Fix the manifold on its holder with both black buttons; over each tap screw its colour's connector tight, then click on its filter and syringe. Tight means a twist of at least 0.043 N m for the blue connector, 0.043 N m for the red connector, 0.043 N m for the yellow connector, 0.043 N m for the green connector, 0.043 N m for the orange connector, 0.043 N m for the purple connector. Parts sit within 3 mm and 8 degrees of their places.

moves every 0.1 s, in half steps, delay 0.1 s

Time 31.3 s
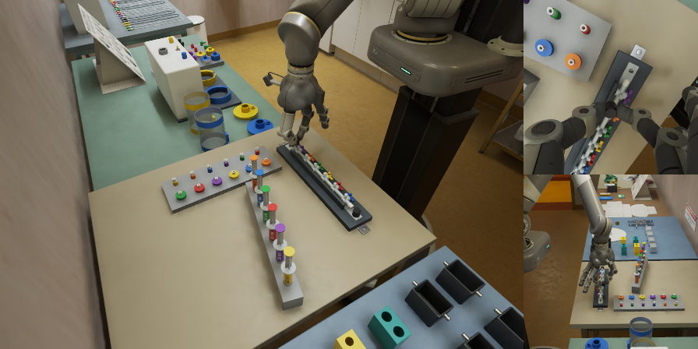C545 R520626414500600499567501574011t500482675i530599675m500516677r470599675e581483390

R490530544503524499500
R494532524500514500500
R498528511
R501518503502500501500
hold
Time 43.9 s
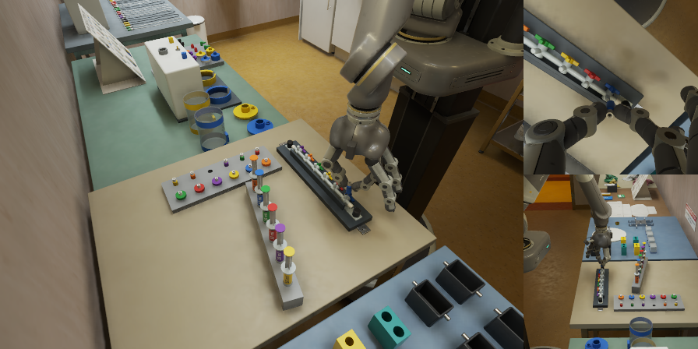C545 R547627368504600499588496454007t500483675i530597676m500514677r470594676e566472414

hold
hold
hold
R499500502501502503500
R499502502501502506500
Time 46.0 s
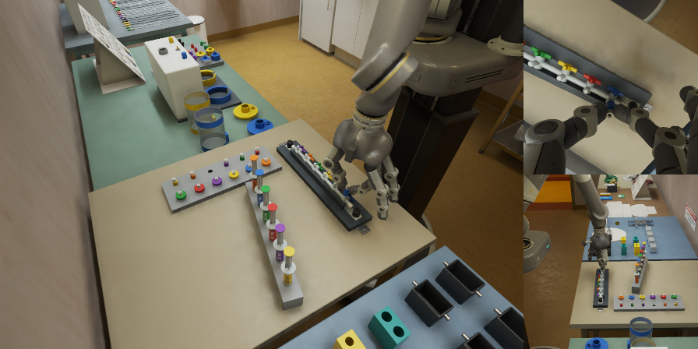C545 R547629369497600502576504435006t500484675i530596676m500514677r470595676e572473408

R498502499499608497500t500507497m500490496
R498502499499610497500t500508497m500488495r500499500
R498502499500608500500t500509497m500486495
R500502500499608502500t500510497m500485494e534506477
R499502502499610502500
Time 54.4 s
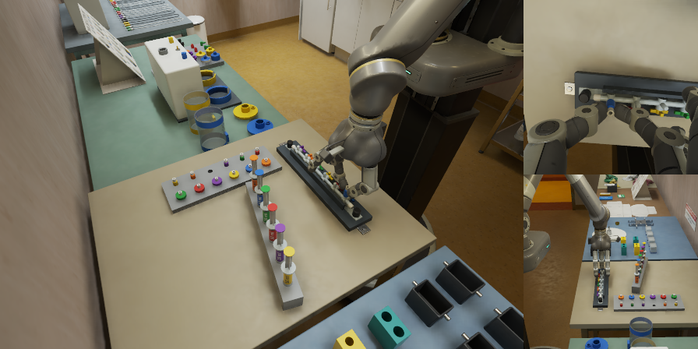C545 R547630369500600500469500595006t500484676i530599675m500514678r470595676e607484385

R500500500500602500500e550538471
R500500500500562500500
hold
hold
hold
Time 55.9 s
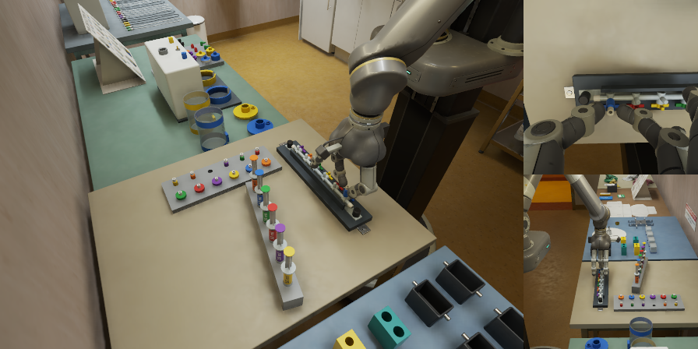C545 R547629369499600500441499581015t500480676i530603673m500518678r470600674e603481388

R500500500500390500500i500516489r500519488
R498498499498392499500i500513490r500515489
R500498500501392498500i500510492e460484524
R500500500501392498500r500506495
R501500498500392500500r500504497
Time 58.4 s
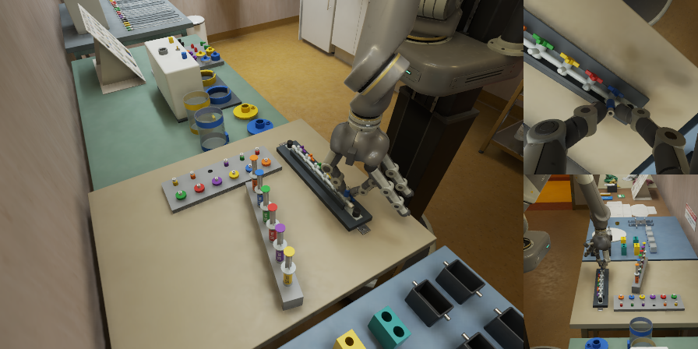C545 R547630368501600500588499452009t500483677i530622659m500516679r470625657e567474410

R500500500500532500500t500513494i500498502m500480491r500495504
R500500500500558500500t500521491i500494505m500472485r500491507
R500500500500586500500i500492506r500492506e533500479
R500500500500604500500i500492506r500492506
R501500498502610501500i500494504r500492505
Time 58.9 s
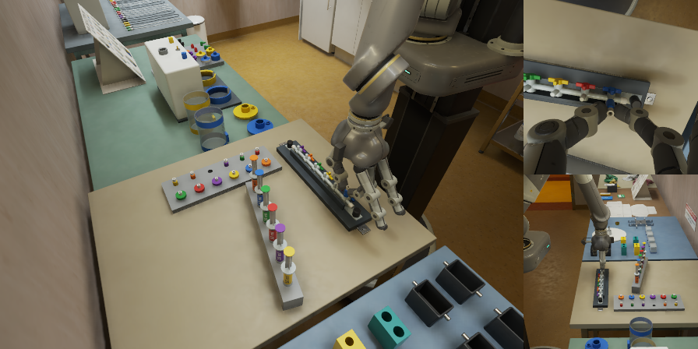C545 R547630368501600500550499413005t500484676i530613667m500513678r470616664e571474407

R500500500500610500500i500498501r500492505
R500500500500608500500r500492505
R501500498500608500500i500502498r500492505
R501500498500610500500r500492505
R500500500500610500500r500492504
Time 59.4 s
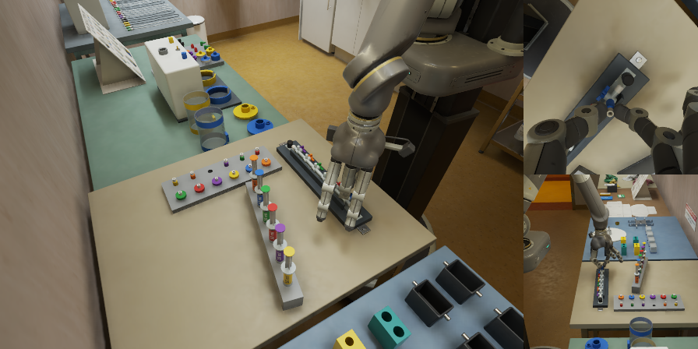C545 R547630368500600500447500415005t500484676i530603673m500513678r470604671e580474401

R501500498500608500500r500492504
R501500498500608500500e545512472
R503500499500610500500
R501502498502610501500
R500502500500608500500
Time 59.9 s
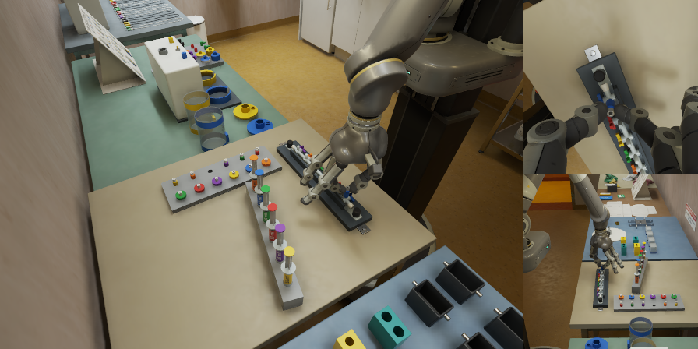C545 R547630369500600500401500516005t500484676i530602674m500513678r470595676e593478393

R500500500500608500500
R500500500500610500500
R502502501502610501500
R502502501502610501500e555532467
R500500500500610500500
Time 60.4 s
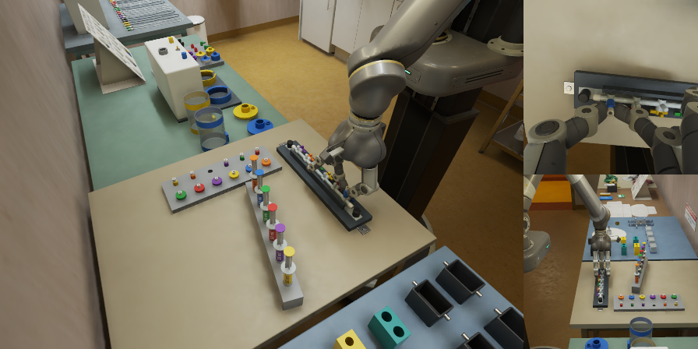C545 R547631369500600500457500590005t500485675i530602674m500513678r470595676e603482387

R500500500500608500500
R502502501500588500500
R499502502502544501500
Rt500516493m500476488
R498504503500500500500
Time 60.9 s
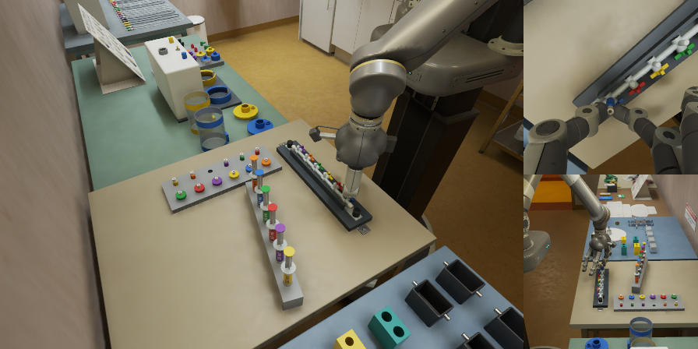C545 R547630368500600500529500596003t500485675i530602674m500512677r470595676e615490381

Ri500507495m500477489r500501499
hold
R500500500500500500500
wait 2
Rm500476488
Ri500506497m500477489
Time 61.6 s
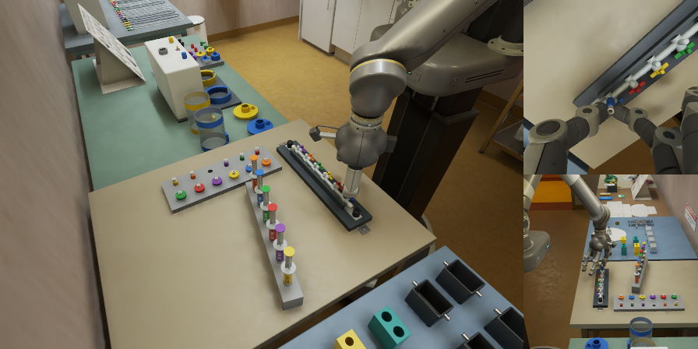C545 R547630368500600500529500596003t500486675i530602674m500512677r470596675e615490381

R499502502t500507497i500503498m500489495
R498502503t500499500i500499501m500500501
Rt500498500i500496503m500501500
Rt500498500i500498501m500503500
R499490502t500497500i500499501m500504500
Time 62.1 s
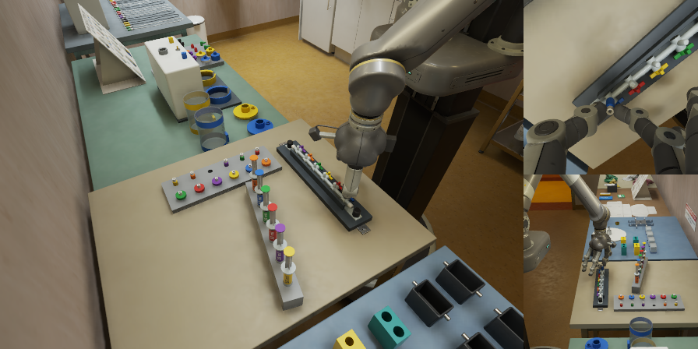C545 R547630369500600500529500596007t500483676i530603673m500513677r470596675e614490381

R499474502t500493500i500508495m500508500r500509495
R492458509500492500500t500493500i500512492m500507500r500516491
R476450522500480500500i500515489r500517490
R455456540500460500500i500509493m500503501r500517489
R434470560500440500500i500516487r500513490
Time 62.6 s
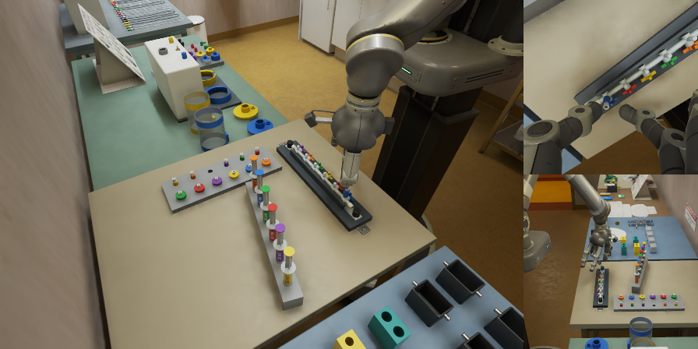C545 R542619374500600500512500599022t500476676i530611668m500522677r470614665e611481389

R422484571500430500500
R417494575502428501500r500505496
R418498573502426501500i500508493
R422498571500428500500i500505496r500502499
R422500571500428500500
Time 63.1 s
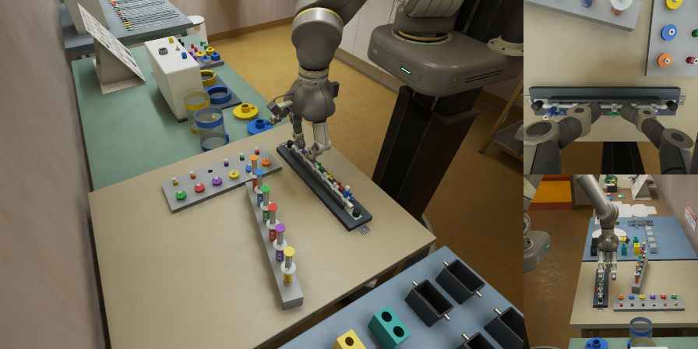C545 R520617394500600500445500584024t500476676i530624658m500523678r470625657e585474400

R423500574502428501500i500501499
R422504571502430501500
R426512569500432500500
R432524563500438500500e425518527
R443538551500450500500
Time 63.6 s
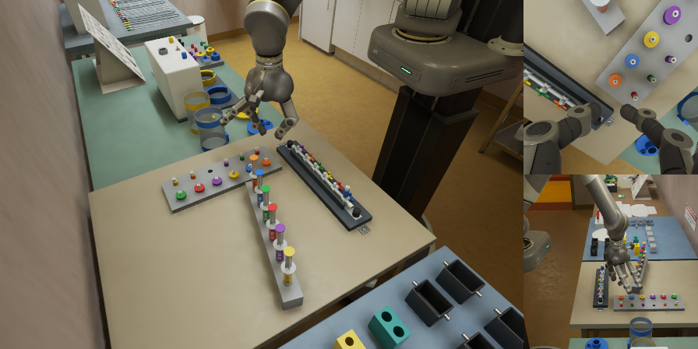C545 R501619411500600500407500537024t500476676i530625657m500523678r470625657e567474409

R461548534500464500500
R479550522499478502500
R490544512501490503500
R495532504501496503500
R499522502
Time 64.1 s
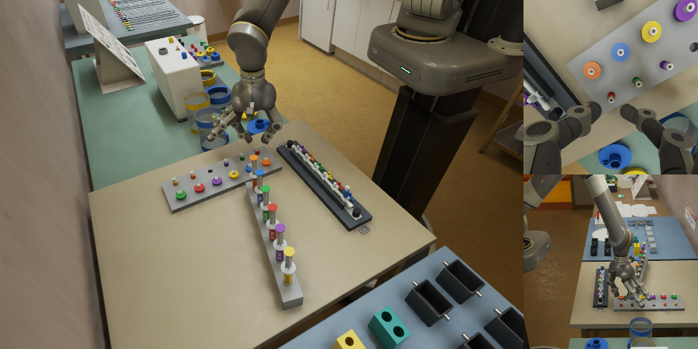C545 R493633419500600500401500511024t500476676i530625657m500523678r470625657e549483412

hold
hold
hold
hold
R499512497
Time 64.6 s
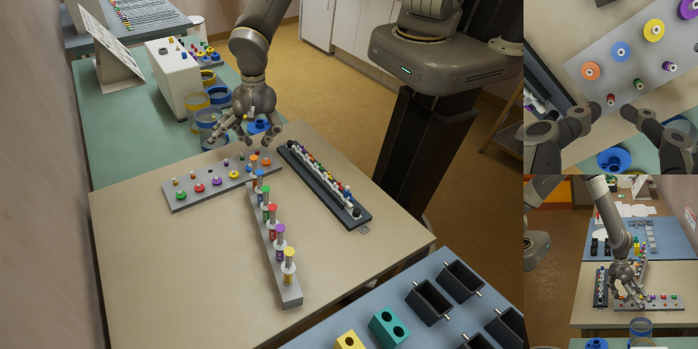C545 R493634419500600500401500512024t500476676i530625657m500523678r470625657e549483412

R501522496500502500500
R499526497
R498524499
R500522500
R500516500
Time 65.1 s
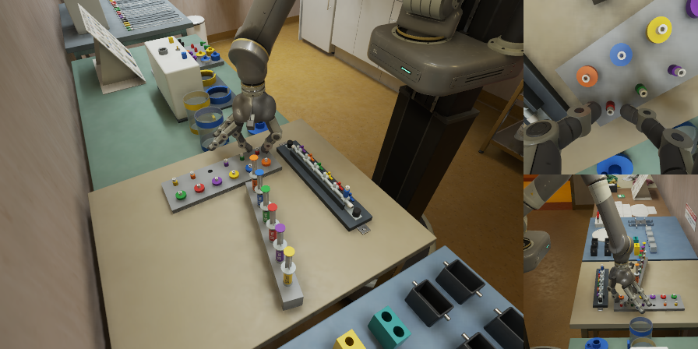C545 R492640418500600500401500512024t500476676i530625657m500523678r470625657e545488411

hold
hold
hold
Rt500504500m500495500
hold
Rt500504500m500495500
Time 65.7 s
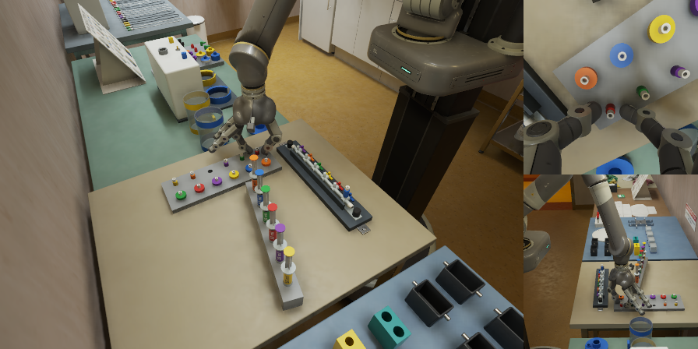C545 R492641418500600500401500512019t500478676i530625657m500520678r470625657e544488411

Rt500504500m500495500
Rt500504500m500495500
Rt500504500m500495500
Rt500504500m500494500
Rt500501500m500498499
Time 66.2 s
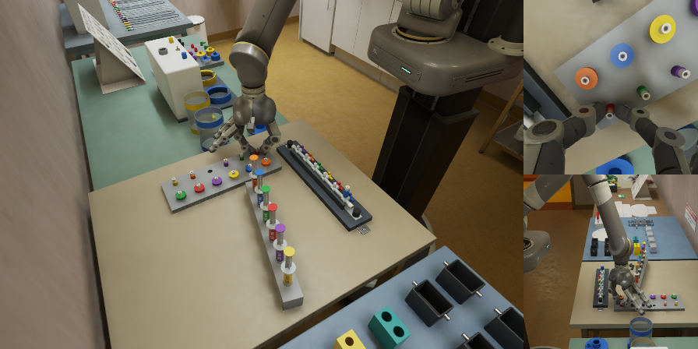C545 R492641418500600500401500512009t500482676i530625657m500514679r470625657e544488411

Rt500503499i500498502m500494497r500498501
Rt500506497i500494506m500490495r500494505
R502494501t500507497i500493506m500488495r500493506
R500478500t500507497i500492506r500492506
R501454498i500492506r500492506
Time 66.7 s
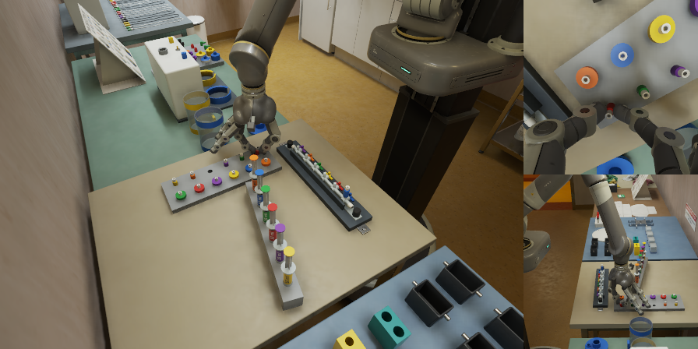C545 R492639418500600500401500512007t500483675i530618663m500513678r470617663e546487411

R504434498500498500500i500492506r500492506
R510418492500490500500i500492505r500492505
R517404485498482499500i500492505r500492505
R535404473498468499500i500492505r500492505
R555414457500450500500i500492505r500492505
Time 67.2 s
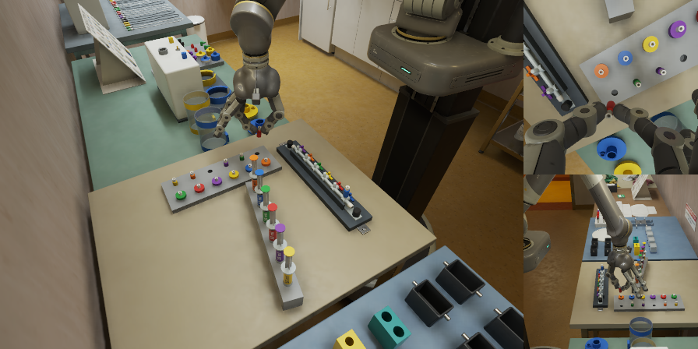C545 R497616414499600499400499497007t500483675i530606671m500513678r470605671e562472417

R571438443501438498500i500492504r500493504
R578468436501430498500e558470521
R579490435500426500500e546480514
R580498433497426501500i500496502r500498500e537484512
R582500434497426501500
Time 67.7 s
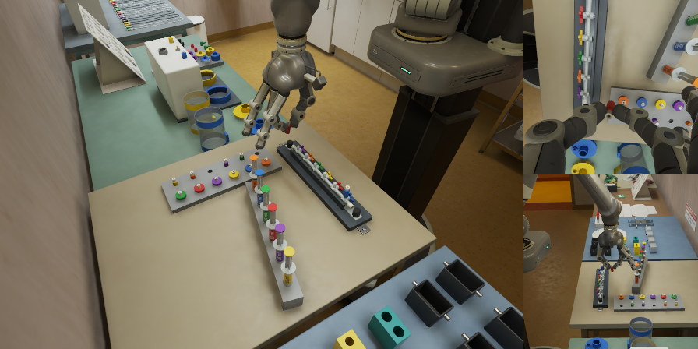C545 R518607397499600498423498436007t500483675i530597675m500513678r470598675e578463424

R582504434499426502500i500497501r500498501
R578514436499430502500r500497501
R573528440497434501500
R561544451498444499500
R545558465500460500500
